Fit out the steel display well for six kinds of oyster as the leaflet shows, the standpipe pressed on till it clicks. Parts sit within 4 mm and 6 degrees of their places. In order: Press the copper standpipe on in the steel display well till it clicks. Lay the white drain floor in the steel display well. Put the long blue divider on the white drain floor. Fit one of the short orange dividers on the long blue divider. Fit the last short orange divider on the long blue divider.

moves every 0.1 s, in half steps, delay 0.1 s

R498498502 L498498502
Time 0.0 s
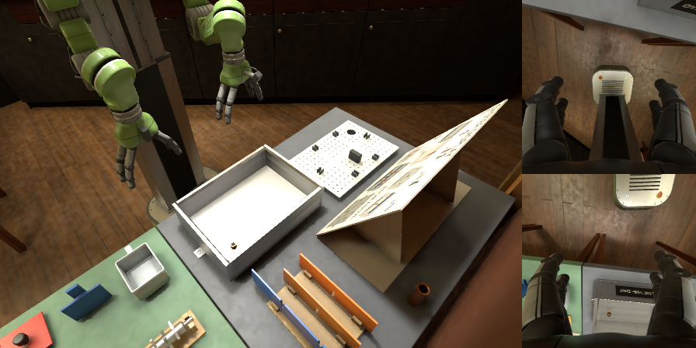C548 R421632383500600500562500578126t518426647i518574647m482574647r482426647e378595442 L475632444500600500438500421126t518574647i518426647m482426647r482574647e443594510

R506498500500506500500t500506500i500494500m500494500r500506500
R518498499502516502500t500512500i500489500m500489500r500511500
R534498494504532504500t500511500i500489500m500489500r500511500e521482475 Le500502500
R552498490504548506500t500509499i500490499m500490499r500510499 L500500502
R562496489506556506500t500506500i500489500m500489500r500511500
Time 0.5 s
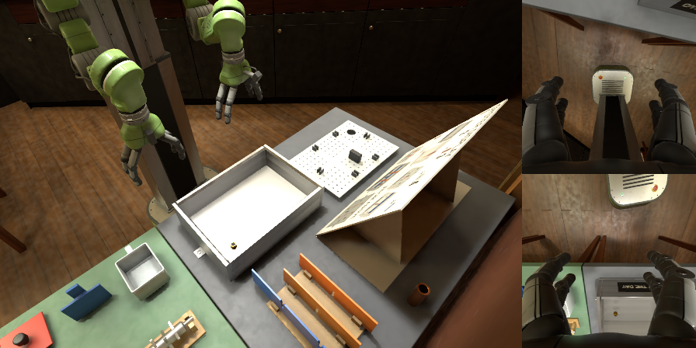C548 R428632382497600503578500562105t518439647i518560647m482560647r482440647e383593436 L475632444500600500438500421126t518574647i518426647m482426647r482574647e443594510

R566496489508560504500t500505500i500489500m500489500r500511500
R565494487508562502500t500505500i500488500m500488500r500512500
R565494487508562502500t500507500i500489500m500489500r500511500
R564494489510562500500t500508500i500489500m500489500r500511500
R564496489510562498500t500508500i500488500m500488500r500512500
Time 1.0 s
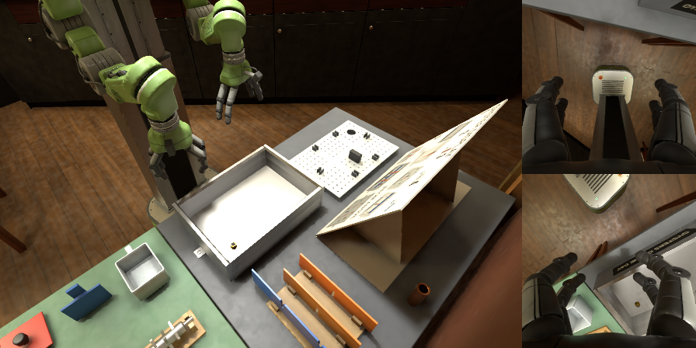C548 R446631378498599513599501510077t518450647i518543647m482543647r482457647e396589424 L475632444500600500438500421126t518574647i518426647m482426647r482574647e443594510

R565496487510562498500t500509500i500488500m500488500r500512500
R565494487510562498500t500509500i500488500m500488500r500512500
R564496489508562496500t500509500i500495500m500495500r500505500
R564496489508562494500t500511500i500494500m500494500r500506500
R564494489508562492500t500512500
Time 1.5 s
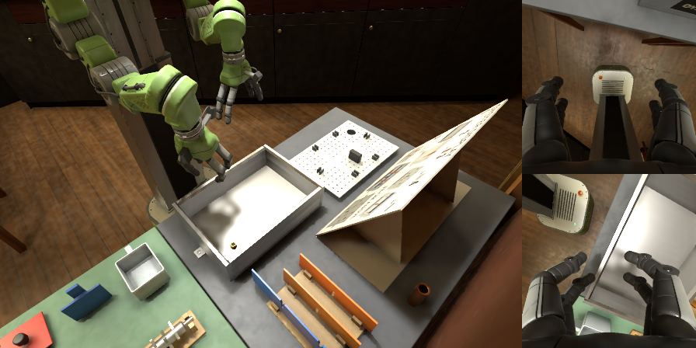C548 R464631375509598520589501454049t518464647i518530647m482530647r482470647e406593414 L475632444500600500438500421126t518574647i518426647m482426647r482574647e443594510

R562494489508562492500t500503500i500493499m500493499r500507499
R556496489506556492500t500512497i500479494m500479494r500521494
R548496492504548492500t500502500i500498500m500498500r500502500
R536496496502536492500t500511497i500492497m500492497r500508497
R524496499502526494500t500498501i500510502m500510502r500490502
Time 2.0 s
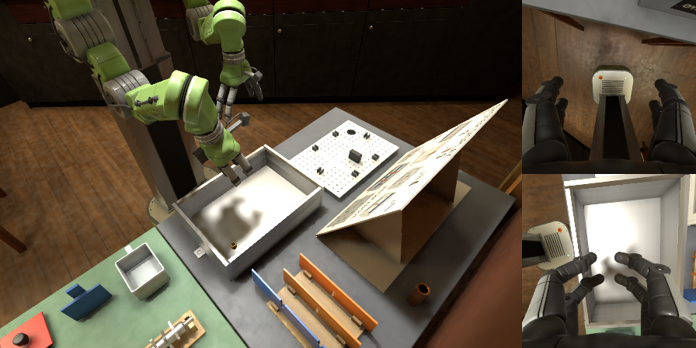C548 R479630372523596518558501419025t518476646i518518645m482518645r482482645e412598410 L475632444500600500438500421126t518574647i518426647m482426647r482574647e443594510

R512496499500514496500i500508502m500508502r500492502
hold
hold
hold
hold
hold
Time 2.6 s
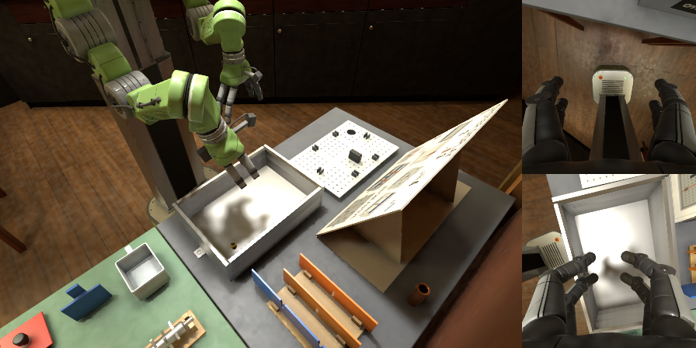C548 R481630372526595516553500415035t518474646i518525647m482525647r482475647e412598411 L475632444500600500438500421126t518574647i518426647m482426647r482574647e443594510

hold
R496498504
hold
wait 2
B502500499
B507501498
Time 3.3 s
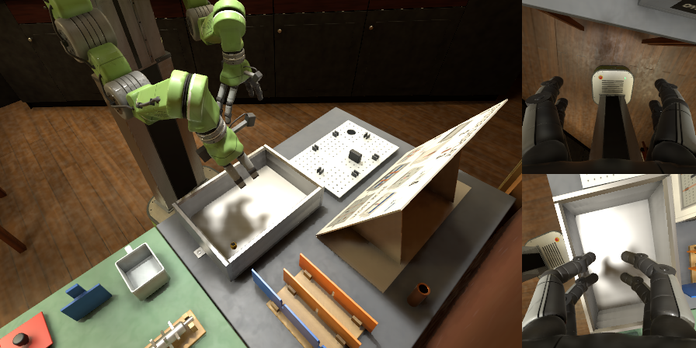C548 R481630372526595516553500415035t518474646i518525647m482525647r482475647e412598411 L475632444500600500438500421126t518574647i518426647m482426647r482574647e444594510

R500498500 B515503496
B522504494
B529505493
B535505491
B541506489
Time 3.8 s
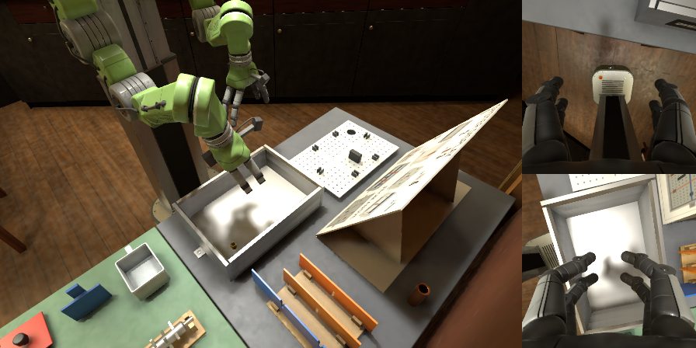C548 R488629365527595516551500414035t518474646i518525647m482525647r482475647e421598404 L483632437500600500437500423126t518574647i518426647m482426647r482574647e455594502

B546507488
B550508487
B552508486
B554508485
B556508485
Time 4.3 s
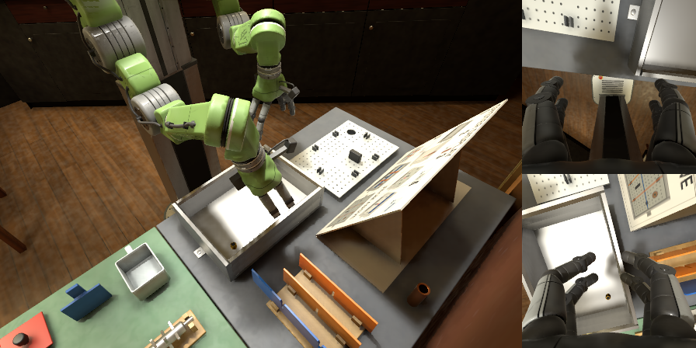C548 R504630347527595514547500412035t518474646i518525647m482525647r482475647e440598389 L503632419500600500433500426126t518574647i518426647m482426647r482574647e479594485

B556508485
B555508486
B552508486
B550508487
B546508488
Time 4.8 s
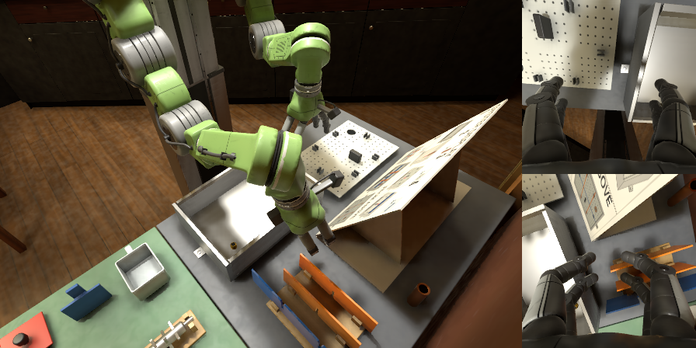C548 R522630326528595513542500409035t518474646i518525647m482525647r482475647e459598372 L525632398500600500429500430126t518574647i518426647m482426647r482574647e503594466

B541507489
B535505491
B529504493
B522504494
B515503495
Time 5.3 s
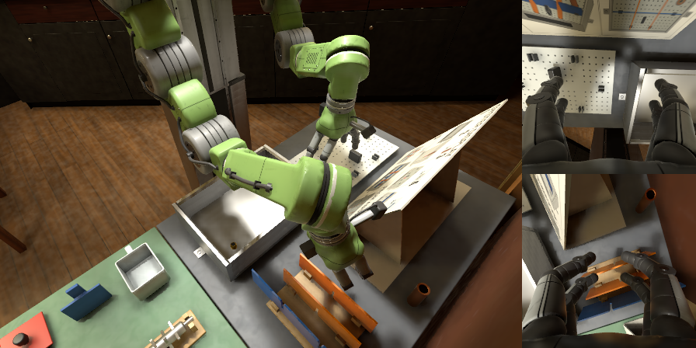C548 R533630312528595512539500408035t518474646i518525647m482525647r482475647e471598361 L538632384500600500427500432126t518574647i518426647m482426647r482574647e518594454

B508501498
hold
hold
hold
hold
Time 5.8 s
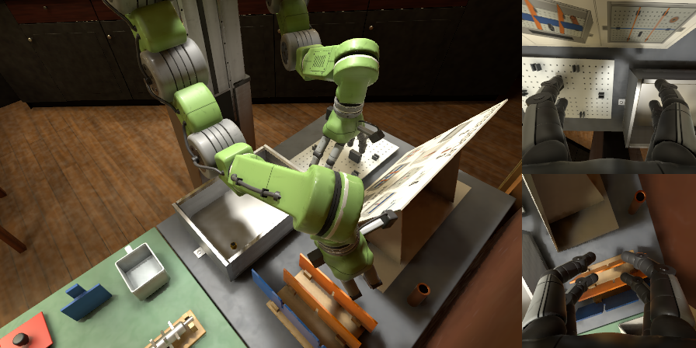C548 R534629310529595512539500408035t518474646i518525647m482525647r482475647e472598359 L540632382500600500426500433126t518574647i518426647m482426647r482574647e520594452

hold
hold
hold
hold
hold
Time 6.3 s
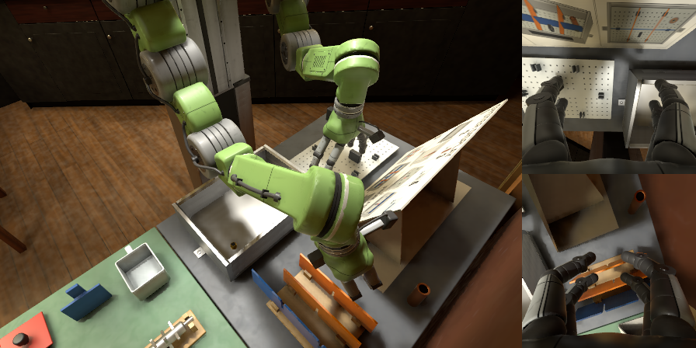C548 R534630310528595512539500408035t518474646i518525647m482525647r482475647e472598359 L540632382500600500426500433126t518574647i518426647m482426647r482574647e520594452

R498496502500492500500 L513498513
R500498500500480502500e504494492 L531498525e501486514
R502498498498468502500e508494492 L552496538e501476522
R504500498498458504500e508492490 L570496551e499480524
R504498496498452504500e513488487 L579496558e501486520
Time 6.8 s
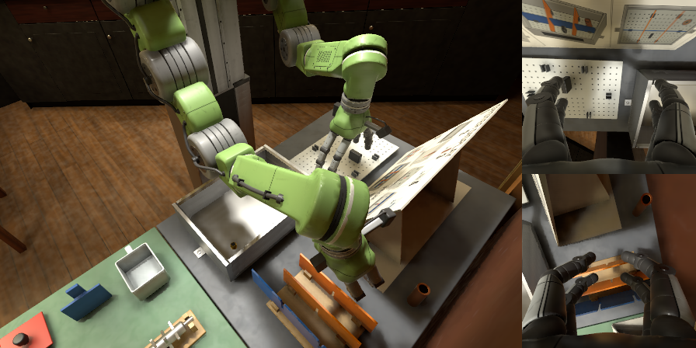C548 R534630309525595516554499416035t518474646i518525647m482525647r482475647e475596356 L548632387499600500426500433126t518574647i518426647m482426647r482574647e520590456

R504498496496448504500e513488485 L579494558e501480516
R504498496496448504500 L571494553e502480510
R504498498496450504500 L558496545
R502498498496450502500 L542496532
R502502498496450502500 L525500521
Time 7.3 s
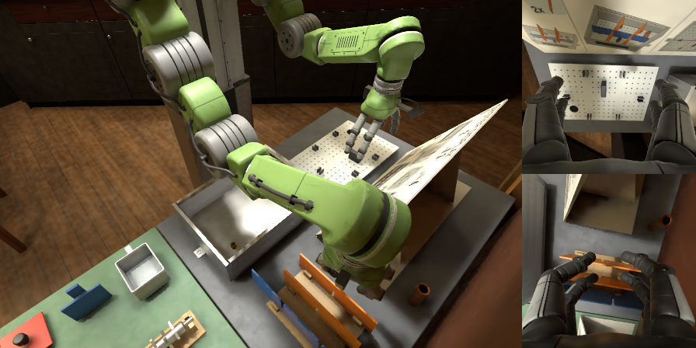C548 R535630308513597522586500450035t518474646i518525647m482525647r482475647e480590352 L567631401499600500426499432126t518574647i518426647m482426647r482574647e520587459

R502498496496450502500 L512498509
R502500498496450500500 L502498504500500498500
R502500498494448500500
R504500498494448500500
R506498498496450500500
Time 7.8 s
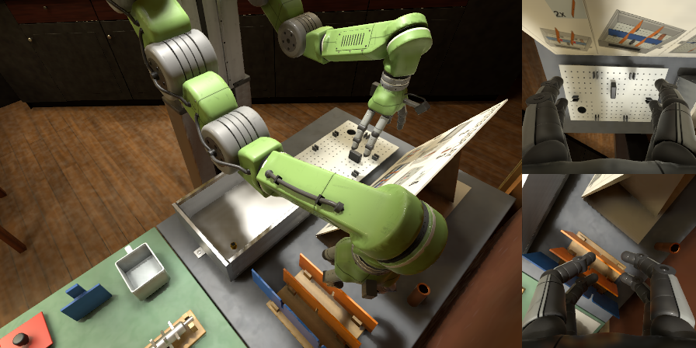C548 R536631307501598521600500495035t518474646i518525647m482525647r482475647e485584350 L569631402500600500426500433126t518574647i518426647m482426647r482574647e520587459

R506500498496450500500
R508502500496450500500
R510502498498450498500
R510502498498450498500
R510504498498450498500
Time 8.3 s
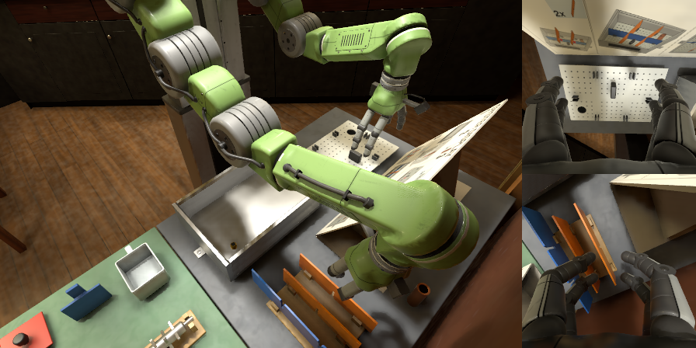C548 R538631306492598518591500541035t518474646i518525647m482525647r482475647e490580350 L569631402500600500426500433126t518574647i518426647m482426647r482574647e520587459

R512504497498450498500
R514504497498450498500
R516504497498450498500
R518506497498450500500
R518506495498450500500
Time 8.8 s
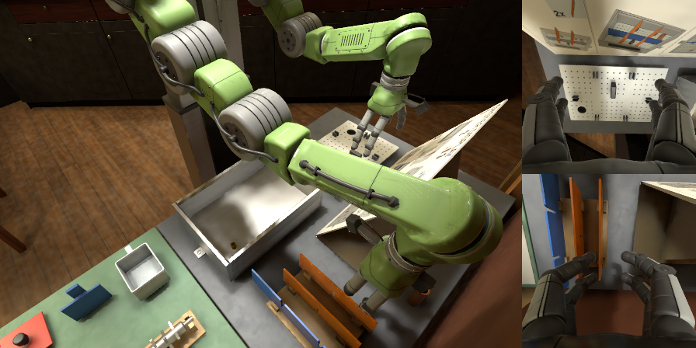C548 R543633304486598511562500578035t518474646i518525647m482525647r482475647e495575350 L569631402500600500426500433126t518574647i518426647m482426647r482574647e520587459

R518506495498450498500
R520506497500450498500
R520504499500450500500
R520504501498450500500
R520504503498450498500
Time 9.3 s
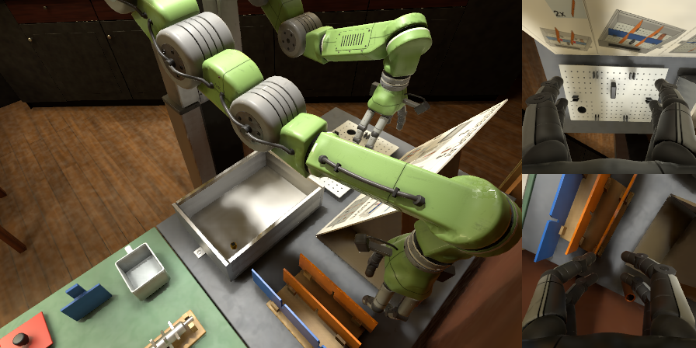C548 R548635303482598504520500598036t518474646i518525647m482525647r482475647e500570350 L569631402500600500426500433126t518574647i518426647m482426647r482574647e520587459

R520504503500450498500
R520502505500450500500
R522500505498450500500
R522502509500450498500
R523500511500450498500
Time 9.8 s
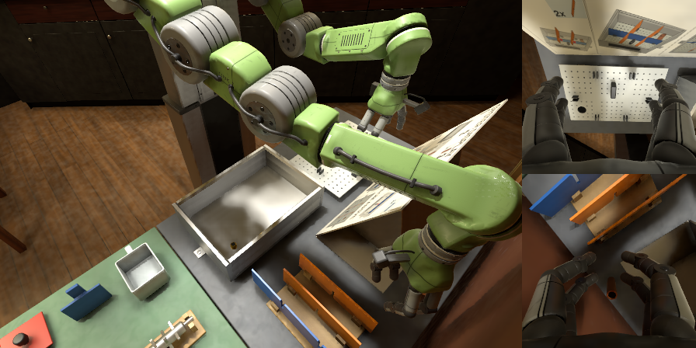C548 R555637303483598495473500596036t518474646i518525647m482525647r482475647e504568353 L569631403500600500426500433126t518574647i518426647m482426647r482574647e520587459

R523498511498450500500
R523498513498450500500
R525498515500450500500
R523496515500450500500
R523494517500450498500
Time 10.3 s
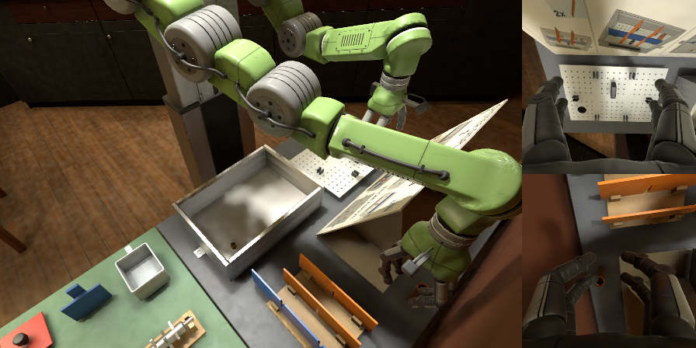C548 R562637306487598488432500574036t518474646i518525647m482525647r482475647e506568356 L569631403500600500426500433126t518574647i518426647m482426647r482574647e520587459

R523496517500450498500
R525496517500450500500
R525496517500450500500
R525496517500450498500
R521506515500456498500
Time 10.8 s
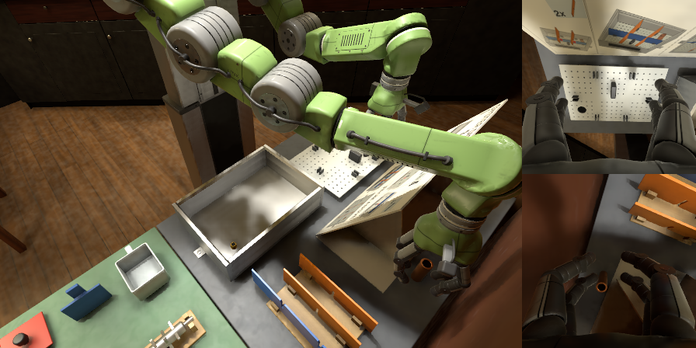C548 R569636310494598484406500535036t518474646i518525647m482525647r482475647e507570360 L569631403500600500426500433126t518574647i518426647m482426647r482574647e520587459

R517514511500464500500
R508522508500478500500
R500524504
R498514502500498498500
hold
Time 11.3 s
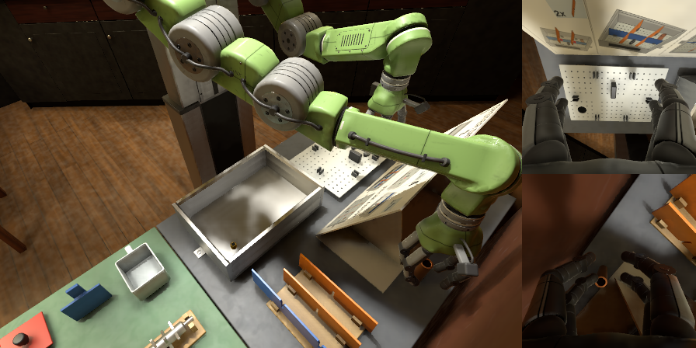C548 R573641312497598483401500513036t518474646i518525647m482525647r482475647e507570361 L569631403500600500426500433126t518574647i518426647m482426647r482574647e520587459

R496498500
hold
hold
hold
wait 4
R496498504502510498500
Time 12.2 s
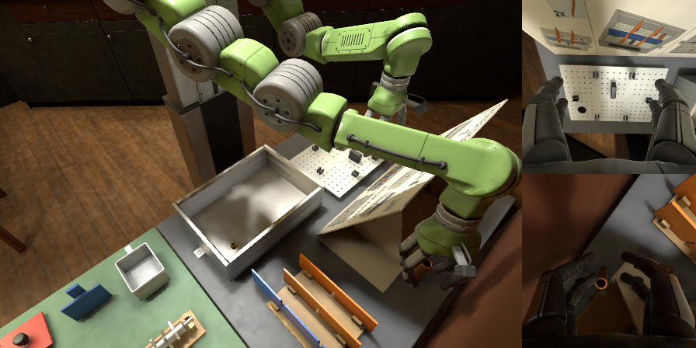C548 R573641312498598483401500513036t518474646i518525647m482525647r482475647e507571361 L569631403500600500426500433126t518574647i518426647m482426647r482574647e520587459

R498498506504522494500
R500498506504526492500
R502498508504528492500 L496498500
R502498510504530492500
R504496510506530492500
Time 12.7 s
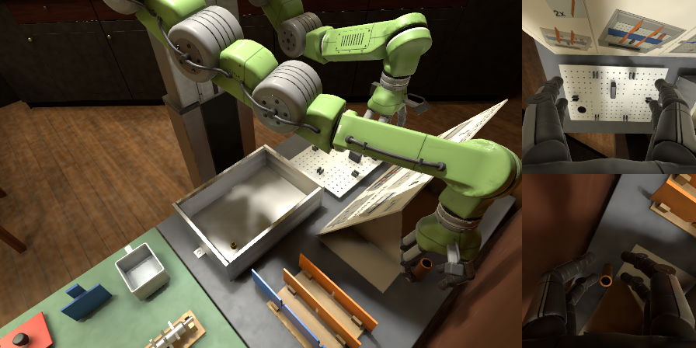C548 R574641314501599486407506536036t518474646i518525647m482525647r482475647e507571361 L569630402500600500426500432126t518574647i518426647m482426647r482574647e520587459

R504498510506532492500
R504498508506534492500
R504498510508534492500
R506496510508534490500
R504498510508534490500
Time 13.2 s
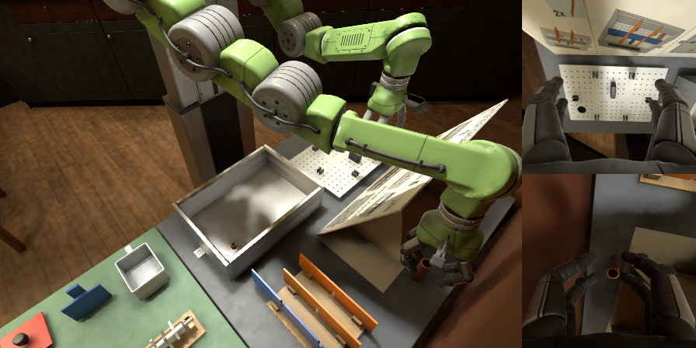C548 R577641316505599491423509563036t518474646i518525647m482525647r482475647e506572360 L569630402500600500426500433126t518574647i518426647m482426647r482574647e520587459

R504500510508534492500
R506498510508534492500 L498498502
R507498512510534492500
R505500512510534494500
R506498510510532494500
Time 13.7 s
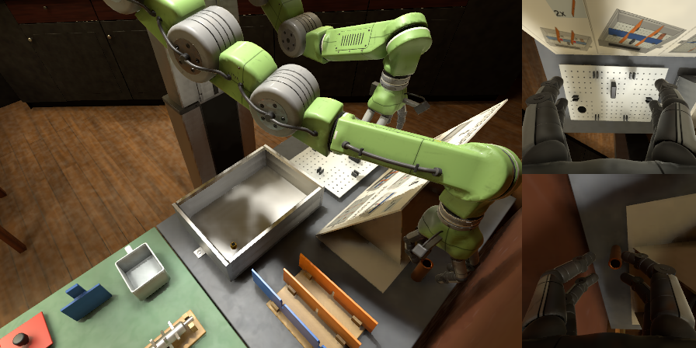C548 R579641319510599497448508585036t518474646i518525647m482525647r482475647e506573360 L569630403500600500426500433126t518574647i518426647m482426647r482574647e520587459

R504498508510532494500
R504498508508532494500
R504498508508530496500
R504498508508528496500
R504498506508526496500
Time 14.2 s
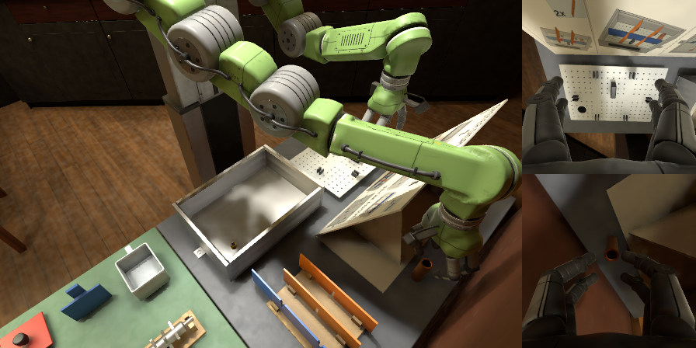C548 R581641321515599501474503597036t518474646i518525647m482525647r482475647e506573360 L569630403500600500426500432126t518574647i518426647m482426647r482574647e520587459

R502500506508524496500
hold
hold
R498498502500500500500
hold
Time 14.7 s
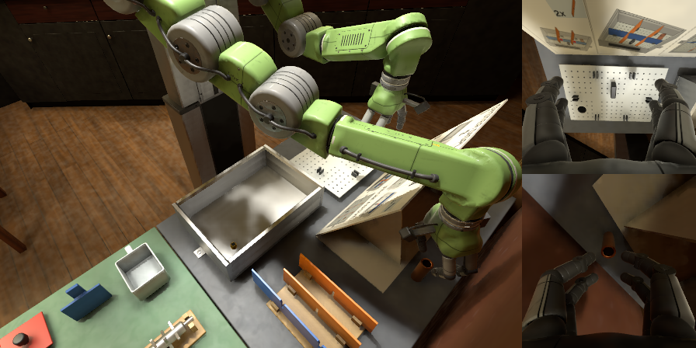C548 R582641321516599503485500599036t518474646i518525647m482525647r482475647e506573360 L569630403500600500426500433126t518574647i518426647m482426647r482574647e520587459

hold
R496496500
hold
hold
R498508502e502508498
R498518502
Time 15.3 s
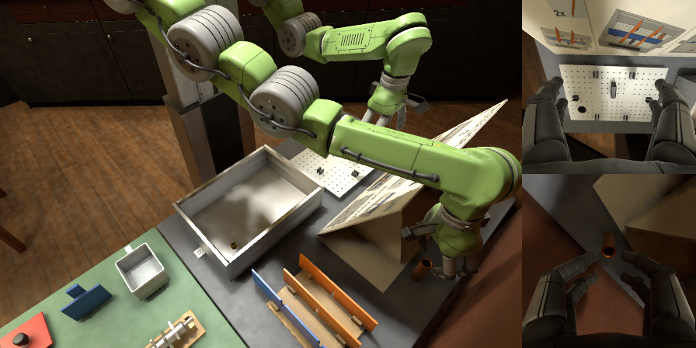C548 R582641321517599503485500599036t518474646i518525647m482525647r482475647e506574359 L569630403500600500426500433126t518574647i518426647m482426647r482574647e520587459

R498524500
R500522500
R496524502
R498514502
R496506502
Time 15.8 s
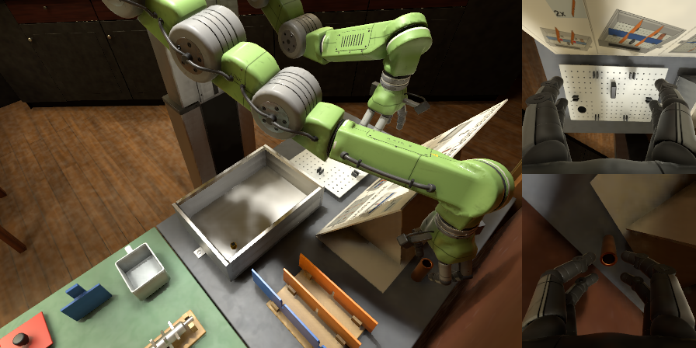C548 R582648321516599503485500599036t518474646i518525647m482525647r482475647e507573359 L569630403500600500426500433126t518574647i518426647m482426647r482574647e520587459

hold
hold
R496498500t500505500i500494500m500494500r500506500
Rt500511500i500488500m500488500r500512500
Rt500512500i500488500m500488500r500512500
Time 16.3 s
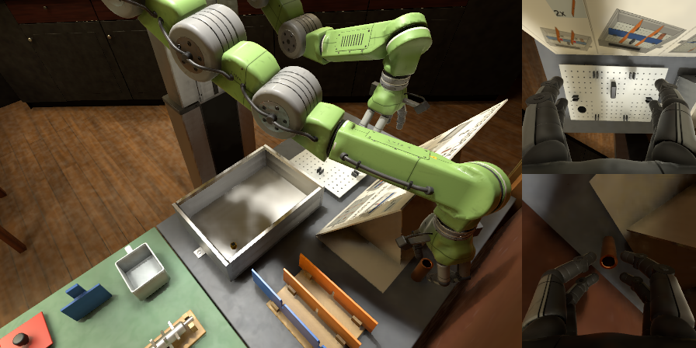C548 R582648321516599503485500599025t518479646i518520647m482520647r482480647e507573359 L569630403500600500426500433126t518574647i518426647m482426647r482574647e520587459

Rt500503499i500495498m500495498r500505498
Rt500510495i500482492m500485493r500515493
Rt500520489i500468482m500473484r500527484
Rt500527486i500462477m500468480r500532480
Rm500475484r500525484
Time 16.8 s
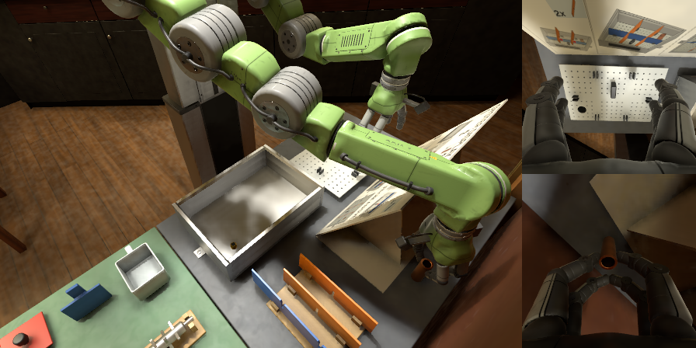C548 R582649321516599503485500599017t518483645i518516646m482505641r482495641e507573359 L569630403500600500426500433126t518574647i518426647m482426647r482574647e520587459

Rt500527486i500462477m500474484r500526484
hold
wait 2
R496488502
R496472500
R486452491500496498500
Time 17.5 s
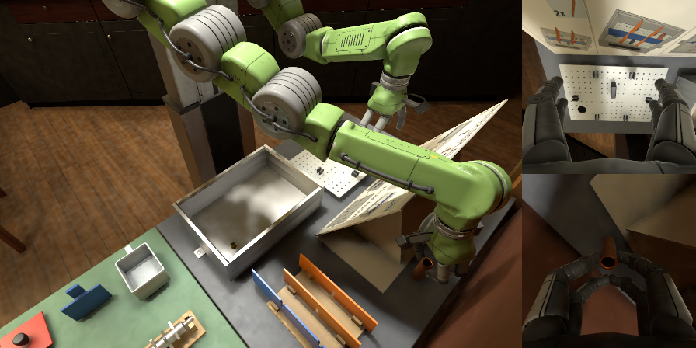C548 R582646321517599503485500599017t518484645i518516646m482505642r482495642e506574359 L569630403500600500426500433126t518574647i518426647m482426647r482574647e520587459

R471434477500488498500
R450438462500478500500
R435456445500472502500
R425474435500466502500
R421478434500464502500
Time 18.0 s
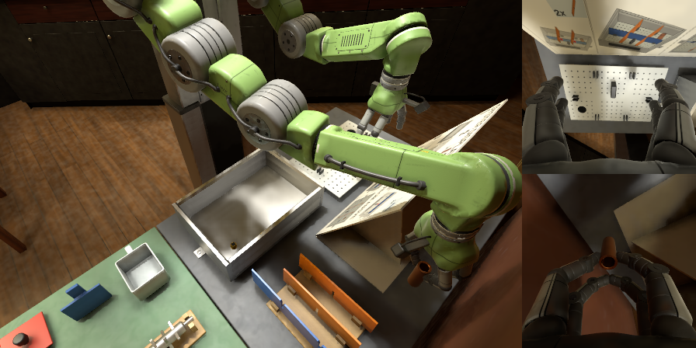C548 R570633309516599505465501594017t518484645i518516646m482505642r482495642e498577354 L569630403500600500426500432126t518574647i518426647m482426647r482574647e520587459

R421482444502464502500
R422482458500464500500
R421484476500464500500
R420484494500464502500
R420484512500464502500
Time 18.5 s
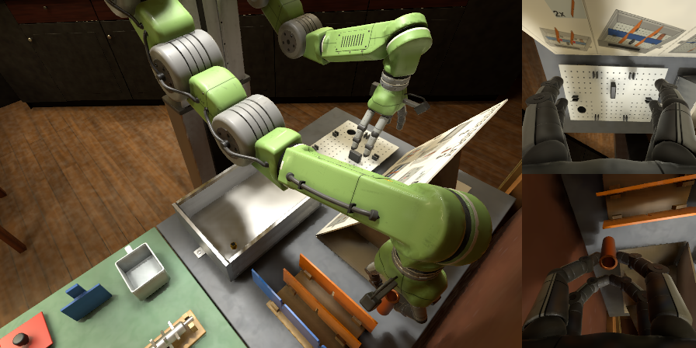C548 R549629300514598511437501577017t518484645i518516646m482505642r482495642e488580349 L569630402500600500426500432126t518574647i518426647m482426647r482574647e520587459

R421486530500464502500
R422486544500464502500
R422488556500464502500
R423488564502464502500
R423488566502464502500
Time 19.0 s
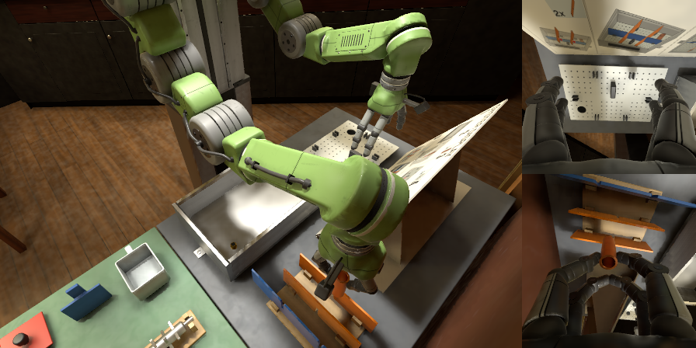C548 R528626311510599513415501552017t518484645i518516646m482505642r482495642e474586360 L569630402500600500426500432126t518574647i518426647m482426647r482574647e520587459

R423488564502464504500
R423488564502464504500
R429490559502466502500
R438492553500470502500
R454494540502478504500
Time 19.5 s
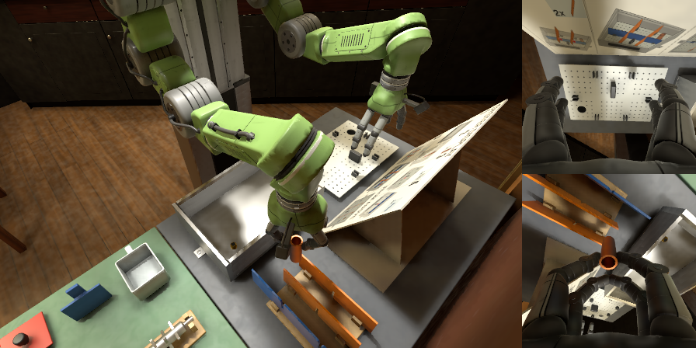C548 R509623327505599515403502524017t518484645i518516646m482505642r482495642e460583376 L569630403500600500426500432126t518574647i518426647m482426647r482574647e520587459

R469496527502484504500e479474525 Le500502500
R483498515
R492498506
hold
R498498502500498500500
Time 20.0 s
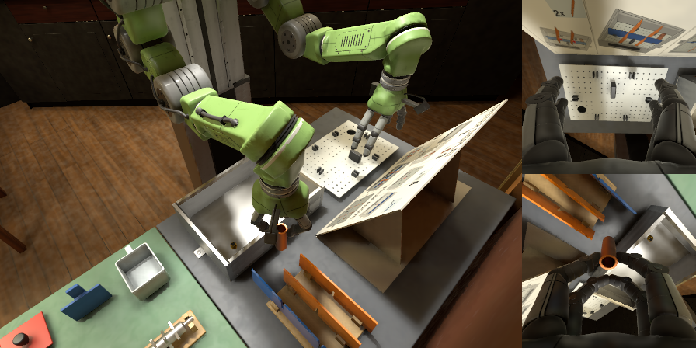C548 R504622330503599516401500517017t518484645i518516646m482505642r482495642e457579379 L569630402500600500426500433126t518574647i518426647m482426647r482574647e520588459

hold
hold
hold
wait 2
R500502502
hold
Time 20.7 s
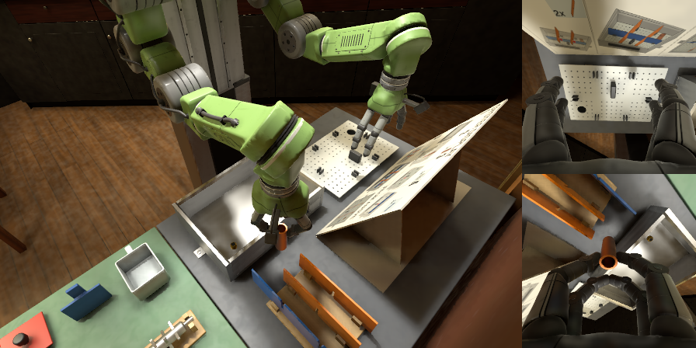C548 R504623330503599516401500516017t518484645i518516645m482505642r482495642e457579379 L569630403500600500426500433126t518574647i518426647m482426647r482574647e520588459

hold
hold
B496499500
B485495500
B470491500
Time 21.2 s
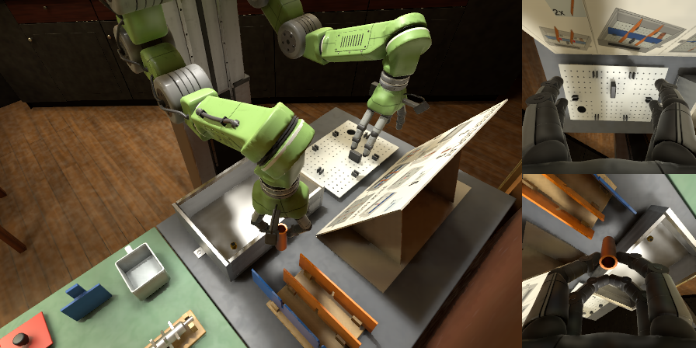C548 R503623331502599517401499516017t518484645i518516645m482505642r482495642e455580381 L568631403500600500426500433126t518574647i518426647m482426647r482574647e518588460

B457487500
B449484500
B448484500
B455486500
B467490500
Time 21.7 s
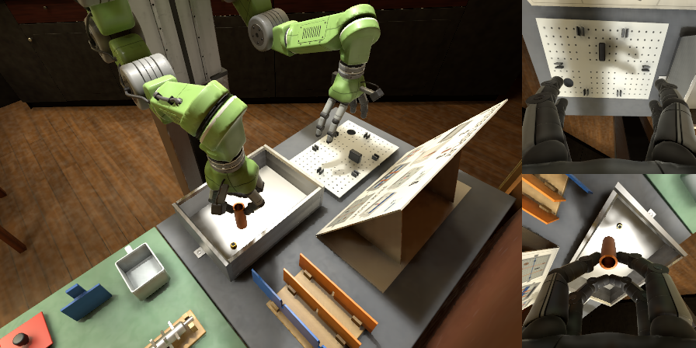C548 R478622346503599516401501516017t518484645i518516645m482505642r482495642e432580394 L543629418501600499426500433126t518574647i518426647m482426647r482574647e496588474

B483494500
hold
hold
hold
hold
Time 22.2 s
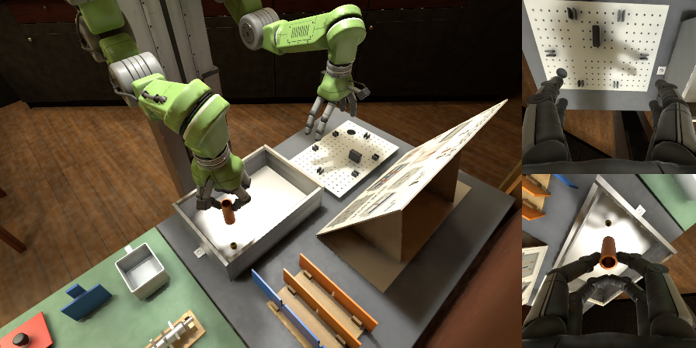C548 R477623346502599517401499516017t518484645i518516645m482505642r482495642e429580396 L542631418500600500426500432126t518574647i518426647m482426647r482574647e492588475

hold
hold
hold
hold
hold
